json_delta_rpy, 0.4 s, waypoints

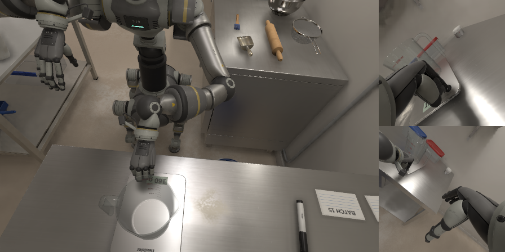R 587 -114 1103, 0 0 -100, 100 0 0, 81, tips 13 -10 103, 18 89 104, 3 90 105, -11 90 102, -24 88 86. L 794 105 931, 32 -1 -95, -95 0 -32, 0, tips 17 -37 67, 15 -39 104, 5 -36 62, -8 -34 56, -19 -32 50. Camera 1008 219 1488, -60 3 -80, -6 99 8

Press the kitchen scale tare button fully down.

{"right": {"position": {"x": 0.0, "y": 0.1, "z": 0.0}}, "left": {"position": {"x": 0.1, "y": 0.1, "z": -11.1}, "thumb": {"thumb_x": 0.3, "thumb_y": -0.9, "thumb_z": 0.5}, "index": {"index_x": -0.5, "index_y": -1.7, "index_z": 1.0}, "middle": {"middle_x": 0.0, "middle_y": 0.0, "middle_z": -0.1}, "ring": {"ring_x": 0.2, "ring_y": -0.1, "ring_z": 0.1}, "little": {"little_x": 0.1, "little_y": -0.2, "little_z": 0.4}}}
